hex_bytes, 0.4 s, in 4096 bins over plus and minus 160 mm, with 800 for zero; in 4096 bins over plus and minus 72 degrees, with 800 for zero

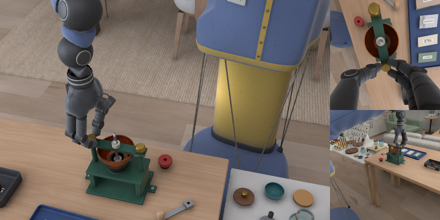R -198 743 731, 0 100 1, -49 1 -87, 14, tips 0 -19 176, 15 17 177, -15 17 178. Camera 925, 0 67 74, 100 0 0

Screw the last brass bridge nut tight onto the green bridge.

8078007FD8028017F9E5C80077782C80085881980087C825
